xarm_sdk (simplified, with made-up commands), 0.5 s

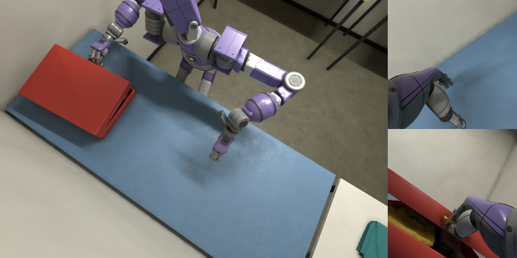R 318 -446 926, 76 -1 -65, 65 0 76, 0, tips 15 46 122, 24 49 125, 5 49 123, -12 49 120. L 430 350 928, -1 0 -100, -100 1 1, 84, tips 15 3 124, 21 -97 126, 4 -96 125, -13 -97 122. Base. Camera 725 295 1899, -32 -9 -94, -47 88 8
right.set_servo_cartesian([317.6, -446.3, 926.3, 130.6, 0.4, 89.9])
right.set_gripper_position(0)
right.move_thumb(15.1, 45.8, 122.1)
right.move_index(24.4, 49.1, 124.8)
right.move_middle(4.9, 49.0, 123.0)
right.move_ring(-11.6, 49.3, 119.6)
left.set_servo_cartesian([430.2, 350.4, 928.4, 179.6, -0.1, -90.8])
left.set_gripper_position(744)
left.move_thumb(15.1, 2.9, 124.3)
left.move_index(21.3, -96.6, 125.5)
left.move_middle(4.0, -95.8, 124.8)
left.move_ring(-13.0, -96.5, 122.1)
base.move(0.0, 0.0, 0.0)

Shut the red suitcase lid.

right.set_servo_cartesian([314.9, -445.5, 913.6, 130.6, 0.4, 89.9])
right.move_thumb(18.8, 69.2, 109.7)
right.move_index(19.4, 34.1, 116.8)
right.move_middle(5.0, 44.6, 120.8)
right.move_ring(-12.0, 49.1, 119.4)
left.set_servo_cartesian([430.0, 350.7, 928.4, 179.6, -0.1, -90.8])
left.move_thumb(15.2, 3.5, 124.2)
left.move_index(21.3, -97.1, 125.4)
left.move_middle(4.0, -96.5, 124.8)
left.move_ring(-13.0, -96.7, 122.1)
base.move(-0.1, 0.0, 0.0)
